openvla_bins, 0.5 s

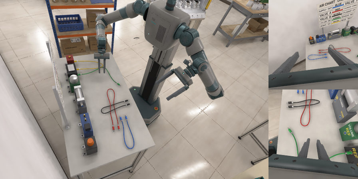R -286 -158 1437, -7 92 38, -98 2 -22, 30. L 174 3 983, -81 56 15, -36 -69 62, 128. Base. Camera 1153, 16 -62 -76

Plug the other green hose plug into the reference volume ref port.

167 136 133 140 82 74 59 128 128 128 128 128 128 255 128 128 128
